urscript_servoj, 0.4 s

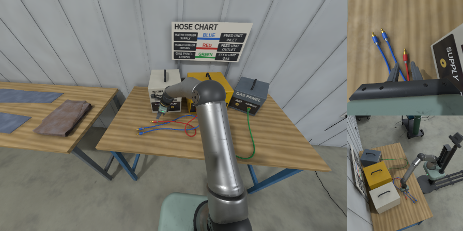R joints -14 44 13 83 20 47 -82, 588 329 919, -2 42 -91, 100 5 0, 30. Torso joints 502. Camera 13 158 1516, 70 7 -71, 10 -99 0
servoj([-0.2516, 0.7669, 0.2332, 1.4468, 0.3412, 0.8134, -1.4349])
rq_move(185)
set_torso([0.502])

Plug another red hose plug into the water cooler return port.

servoj([-0.2645, 0.8184, 0.2400, 1.4282, 0.3343, 0.7836, -1.4467])
